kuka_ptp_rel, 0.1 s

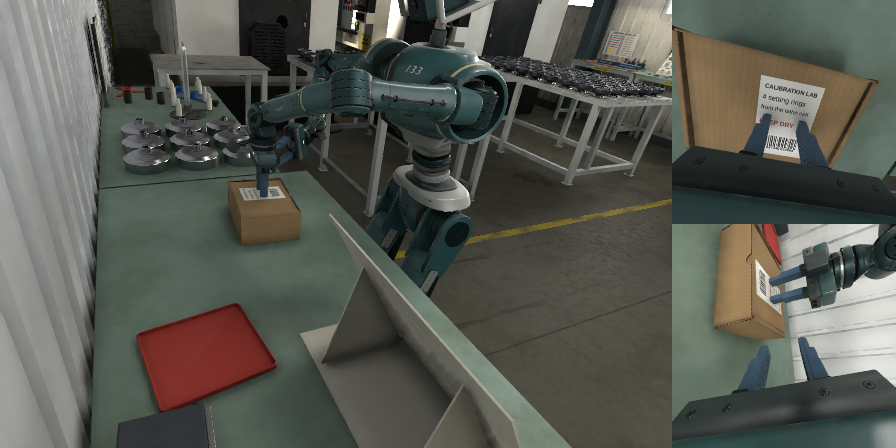R joints 73 73 -121 129 -63 -32 39, 414 -170 982, 76 60 -24, 21 12 97, 40. L joints 97 3 -117 74 104 -67 68, 490 -18 944, 1 0 -100, 1 -100 0, 36. Torso joints 463. Base. Camera 707 1041 1454, -34 -80 -49, -94 34 9

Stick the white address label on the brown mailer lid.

R: PTP_REL {A1 1.39, A2 1.11, A3 -0.09, A4 0.80, A5 5.68, A6 -0.70, A7 -4.65}
L: PTP_REL {A1 0.11, A2 0.01, A3 0.04, A4 0.25, A5 -0.01, A6 -0.03, A7 0.22}
